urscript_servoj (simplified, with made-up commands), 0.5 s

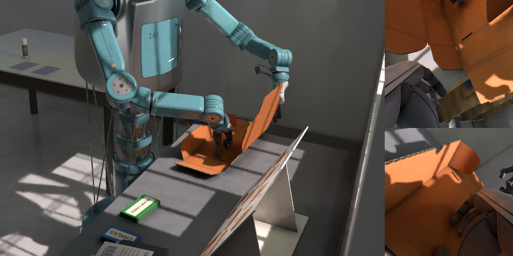R joints 43 20 -55 73 73 -63 -71, 456 -51 -1, 11 3 -99, -17 98 1, 26, tips 17 19 107, 16 76 107, 6 43 74. L joints 39 39 -43 89 58 -67 -36, 495 243 44, 2 25 -97, -45 87 21, 26, tips 17 -19 106, 16 -75 108, 7 -44 74. Torso joints 342. Base. Camera 1202 -1305 763, -52 74 -42, 80 59 5
right: servoj([0.7534, 0.3430, -0.9600, 1.2816, 1.2825, -1.1023, -1.2418])
right: rq_move(187)
right: set_thumb([0.017, 0.019, 0.107])
right: set_index([0.016, 0.076, 0.107])
right: set_middle([0.006, 0.043, 0.074])
left: servoj([0.6878, 0.6879, -0.7576, 1.5466, 1.0136, -1.1721, -0.6282])
left: rq_move(186)
left: set_thumb([0.017, -0.019, 0.106])
left: set_index([0.016, -0.075, 0.108])
left: set_middle([0.007, -0.044, 0.074])
set_torso([0.342])
set_base([0.000, 0.000, 0.0000])

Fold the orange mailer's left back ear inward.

right: servoj([0.7494, 0.3313, -0.9763, 1.2540, 1.2564, -1.0923, -1.2406])
right: rq_move(173)
right: set_index([0.015, 0.086, 0.113])
left: servoj([0.7319, 0.5865, -0.7932, 1.4659, 0.9546, -1.1671, -0.6073])
left: set_thumb([0.017, -0.018, 0.106])
left: set_index([0.016, -0.075, 0.107])
set_base([0.000, 0.000, 0.0001])
